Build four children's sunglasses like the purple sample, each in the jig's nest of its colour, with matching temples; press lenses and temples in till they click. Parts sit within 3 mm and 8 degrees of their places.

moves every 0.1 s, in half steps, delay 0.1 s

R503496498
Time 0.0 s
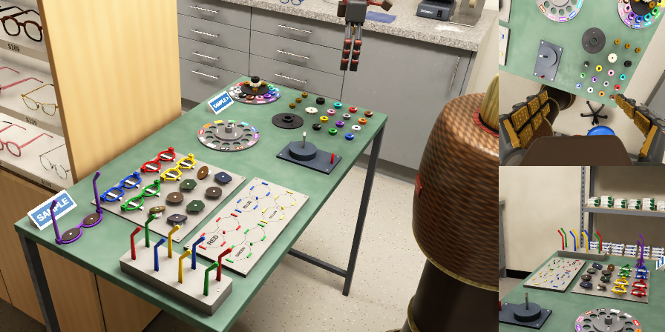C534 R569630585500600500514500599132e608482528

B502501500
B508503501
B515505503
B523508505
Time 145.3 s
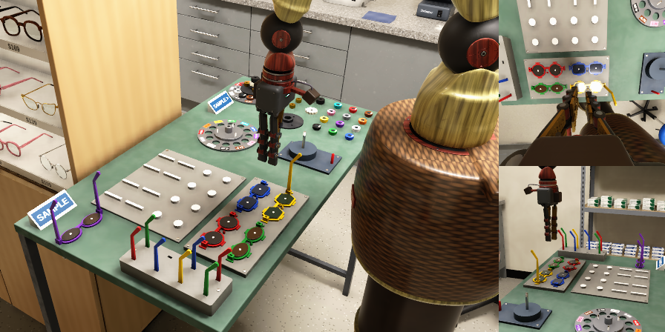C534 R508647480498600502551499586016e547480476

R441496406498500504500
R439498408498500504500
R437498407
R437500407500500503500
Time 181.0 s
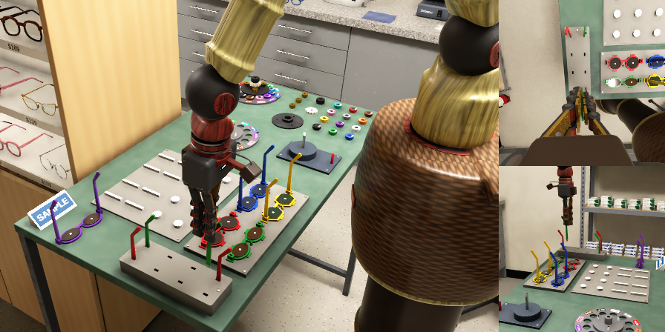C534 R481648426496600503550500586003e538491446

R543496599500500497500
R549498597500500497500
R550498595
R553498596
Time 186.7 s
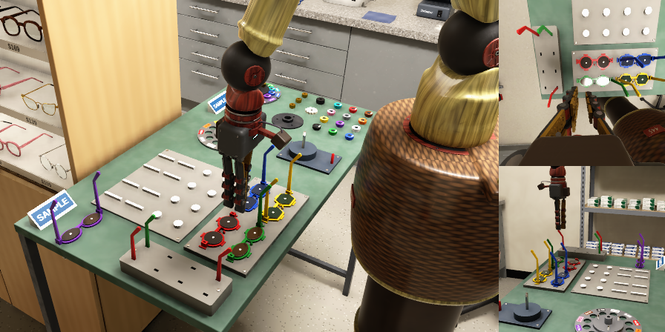C534 R492647438497600503550499586016e544488451

R469508422500500503500
R477514442500500503500
R488518469500500503500
R497516487
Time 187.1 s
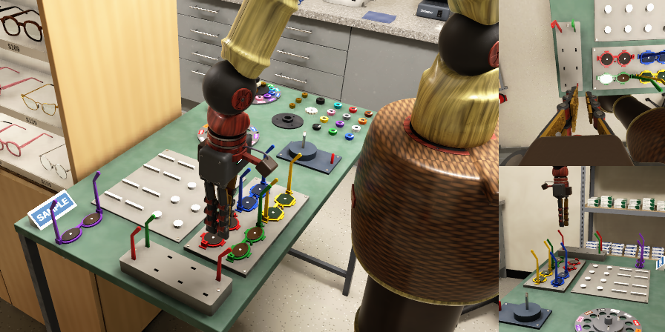C534 R485649423496600505551498586016e540492442

hold
hold
R501496502
R501498502
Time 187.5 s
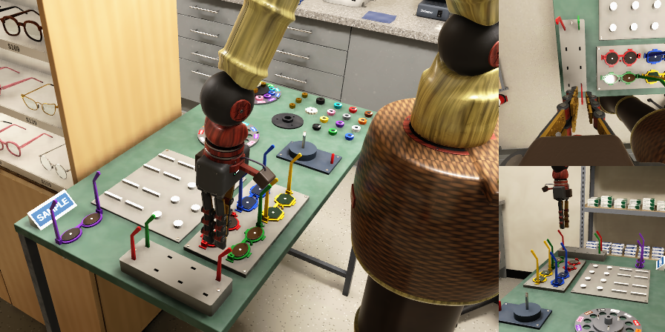C534 R485651422495600504551499586016e539493442

hold
hold
R501508502
R500522503
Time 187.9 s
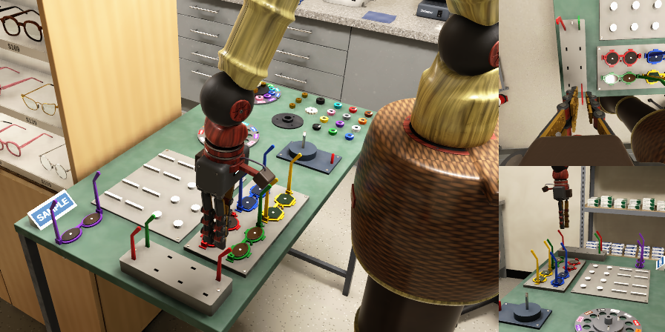C534 R485652422495600504551499586016e539494442

R501540504
R501548504
R501546504
R500534503498500501484
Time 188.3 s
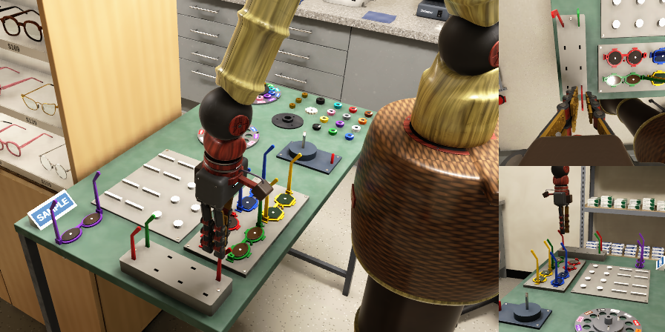C534 R485661422495600504551499586016e533500440

R502520503
R502508503
R502500503
hold
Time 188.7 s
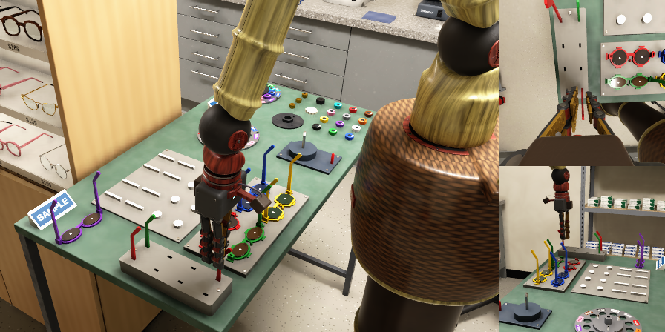C534 R484665422495600504551499586014e531502439

hold
R501498502
hold
hold
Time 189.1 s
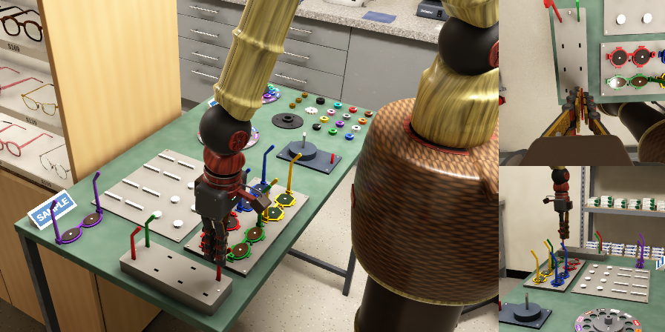C534 R484665422495600504551499586003e531502439

R501478502
R502456503
R502428506
R504416518
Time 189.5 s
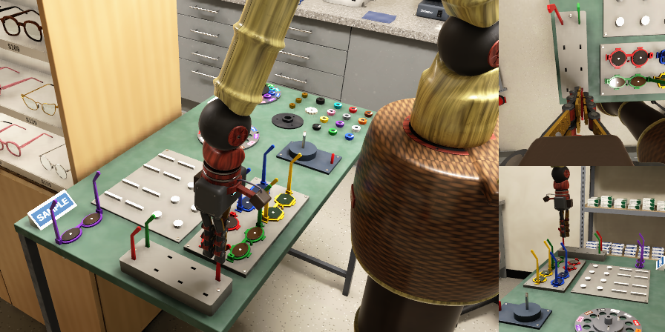C534 R484660423495600504551499586003e536497441

R506430549
R510458587
R510482609500500497500
R508494616500500497500
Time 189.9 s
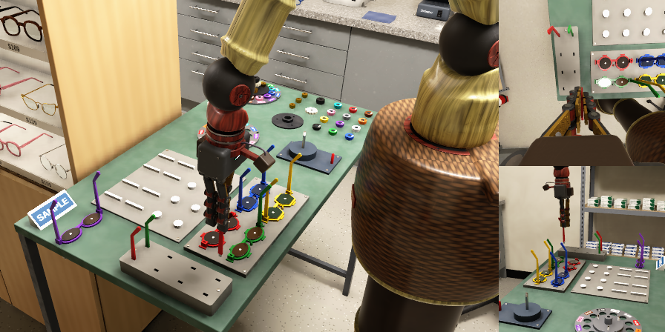C534 R486648435495600503551500586003e541489452

R511498617500500497500
R512498615500500497500
R514498614500500497500
R514498611500500497500
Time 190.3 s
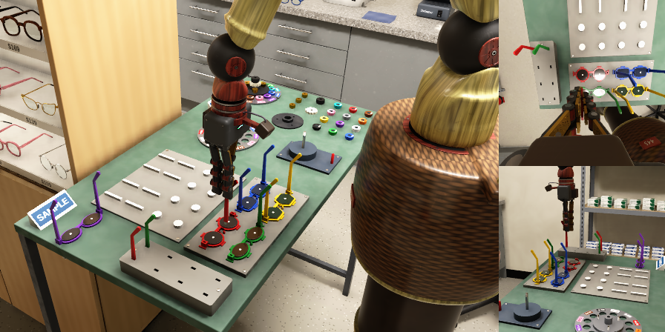C534 R487648458497600501551500586003e541488465

R512500595
R507500573499500498500
R506504549
R504504530
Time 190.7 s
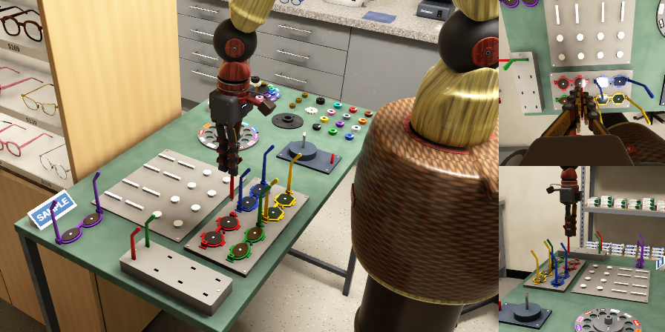C534 R489648476498600500551501586003e541488474

hold
hold
hold
hold
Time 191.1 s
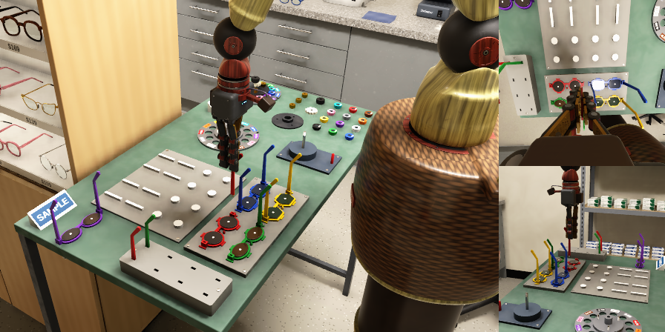C534 R489649478499600500551500586003e541488474

R504516502
R504534502
R504544502
R501538502500500500500
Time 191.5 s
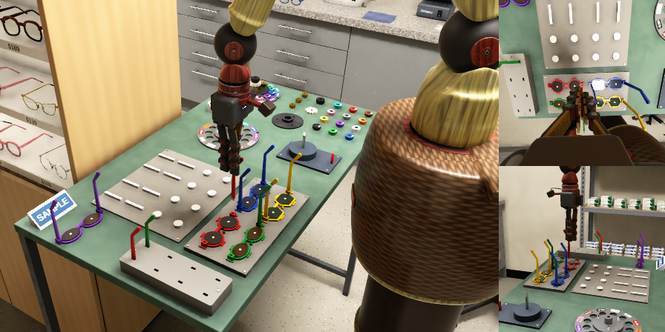C534 R489654478499600500551500586003e536492475

R504530502
R504518502
R504510502
R504508502
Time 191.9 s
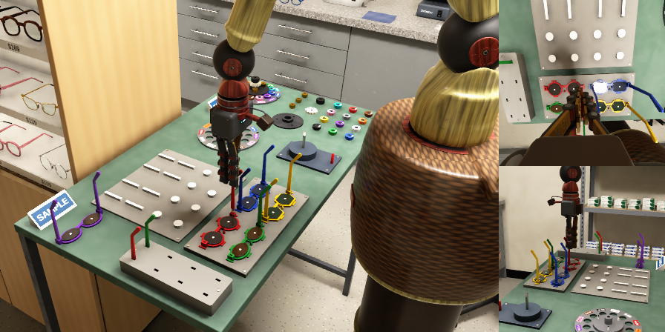C534 R489660478499600501551500586003e533495475

R501506502
R501506502
hold
hold
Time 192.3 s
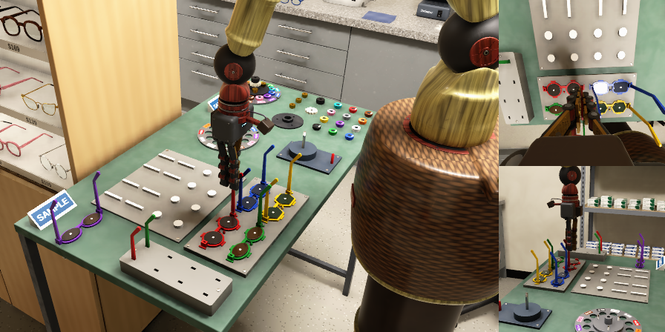C534 R489662478499600501551500586003e532497475

hold
hold
R502502503
R501510502
R501520502
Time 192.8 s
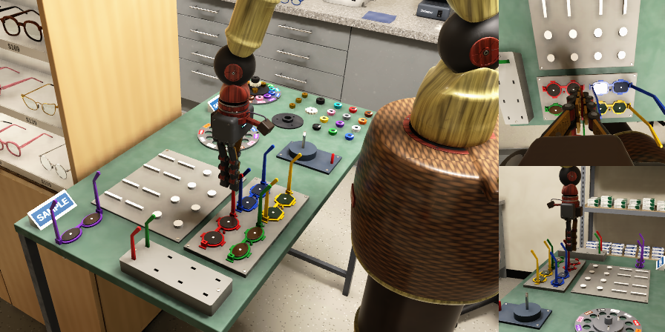C534 R489662478499600500551500586003e531497475

R503528500
R504530502
hold
hold
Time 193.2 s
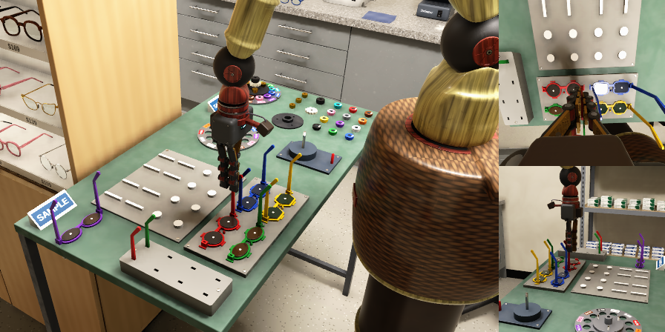C534 R489662478499600500551500586003e530498475

R504514502
R504502502501500502510
R504498502501500502504
hold
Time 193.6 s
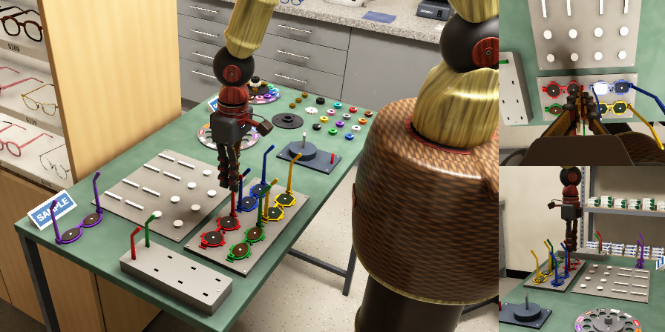C534 R489662478500600500551500586003e531497475

hold
hold
hold
hold
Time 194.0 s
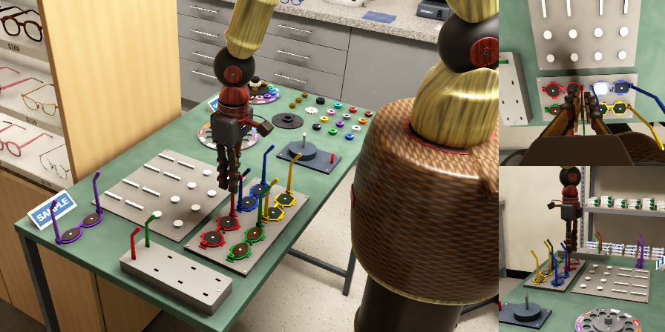C534 R489663478499600501551500586010e531497475

hold
R503478500
R503458500
R499430498
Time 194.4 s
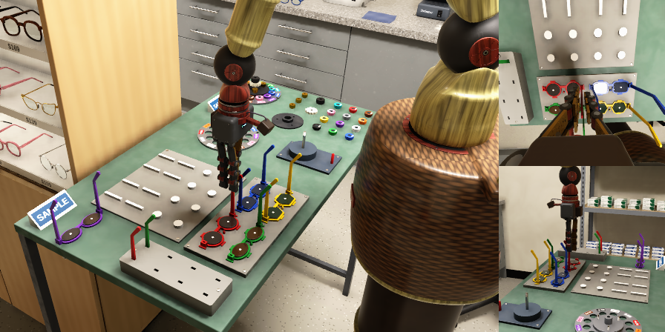C534 R489659478499600501551500586010e534494475

R492420493500500500506
R459436471
R431468448
R411492433500500500500
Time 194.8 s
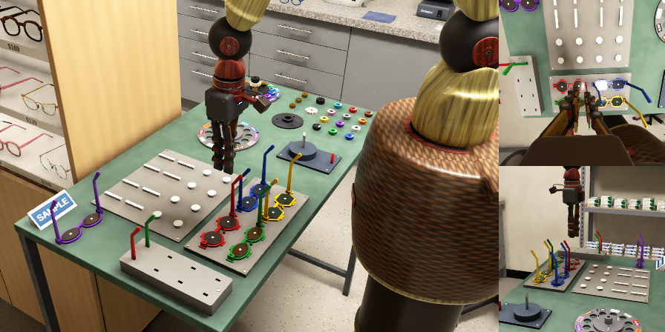C534 R482647472499600501551500586012e538489471

R408498430501500502500
R412498432
R417494434501500504500
R415494435
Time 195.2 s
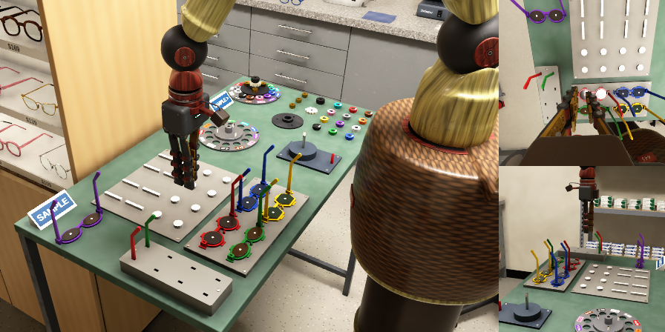C534 R463647458498600503551499586016e530496463

R418498435
R429508446500500503500
R449514461501500504500
R472516481
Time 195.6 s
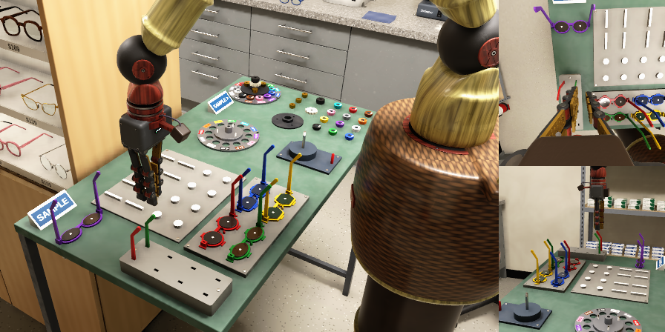C534 R448649446497600504551498586016e522503456

R491512492
R501506502
R504500502
hold
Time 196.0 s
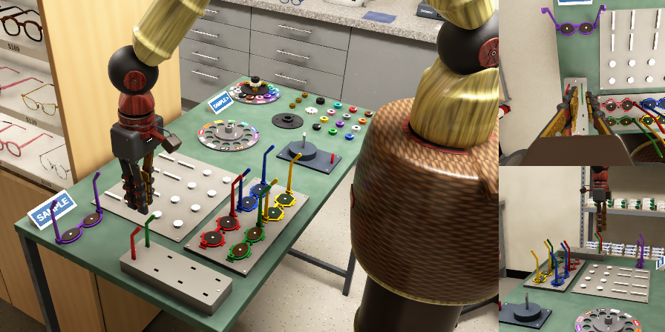C534 R446651445496600503551499586016e520505455

hold
R501510502
R502524503498500501500
R501542504
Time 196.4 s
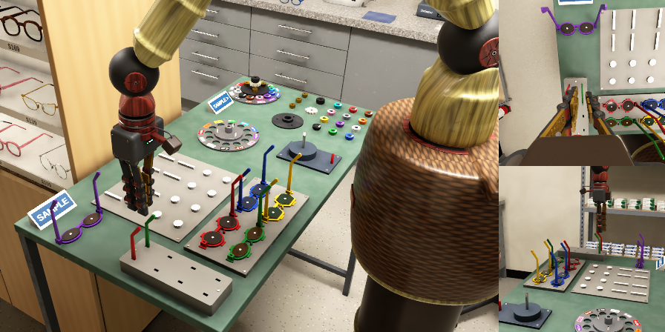C534 R446654445496600503551499586016e519507455

R499546506
R501544504
R501534502501500502484
R503520500
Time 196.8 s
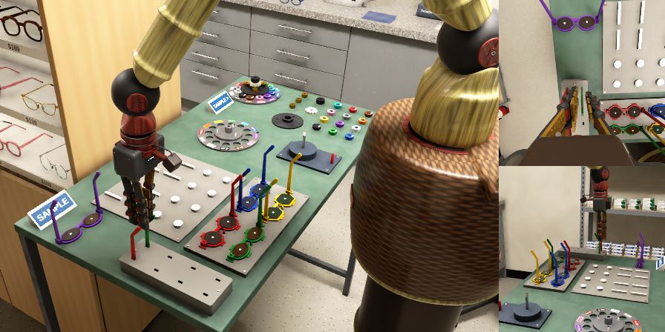C534 R445663445496600503551499586016e515513455

R504510502
hold
R502498503
hold
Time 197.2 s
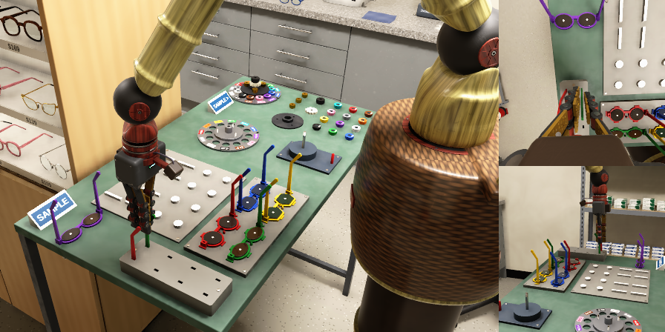C534 R446665445495600503551499586004e514514455

hold
hold
hold
R501478502
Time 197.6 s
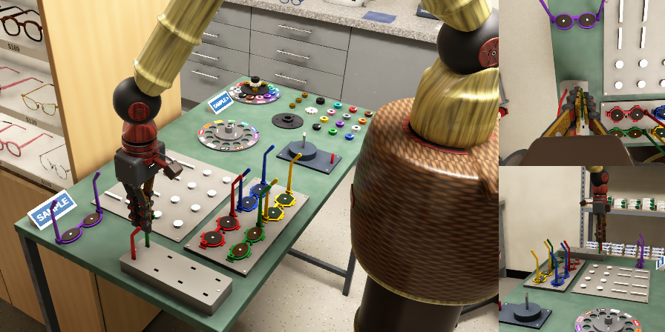C534 R446665445495600503551499586003e514514454

R502456503
R504428502
R515416503
R548428500499500498500
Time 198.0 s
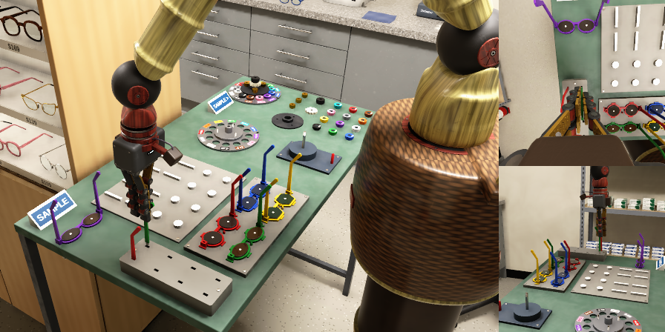C534 R446653445495600503551500586003e520506456

R587458497
R612484496
R614494496498500497500
R616498498498500494500
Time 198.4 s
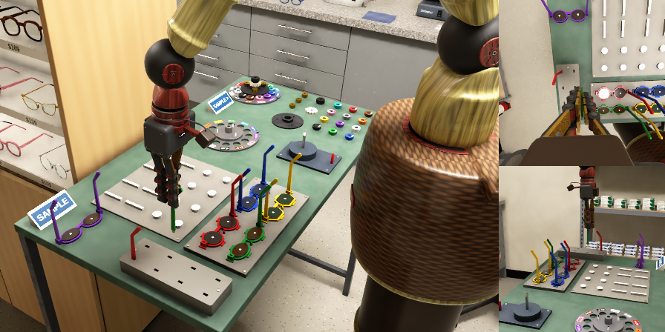C534 R466648444495600502551500586003e532495456

R611500498498500494500
R593500498
R573500498498500497500
R547500498498500497500
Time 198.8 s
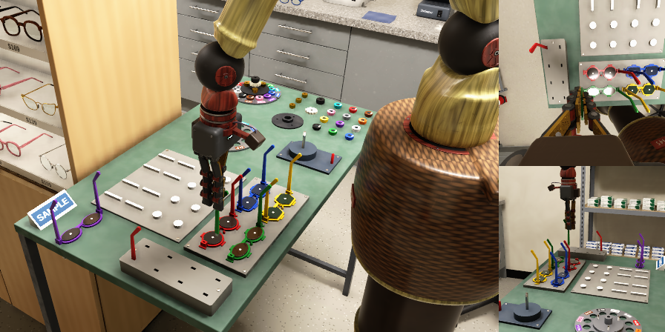C534 R486648443497600501551500586003e541490455

R528502500
R514502502500500497500
hold
hold
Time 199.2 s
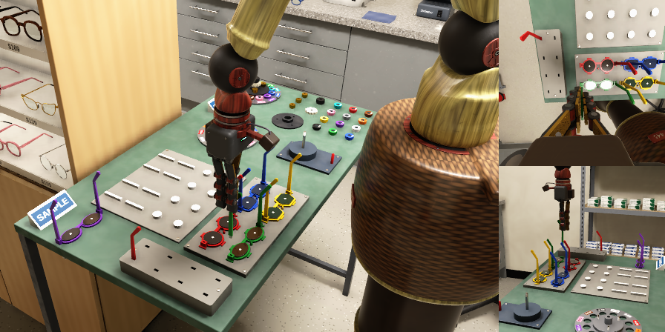C534 R489649443499600501551500586003e541490455

hold
R506516501
R506534501
R506544501
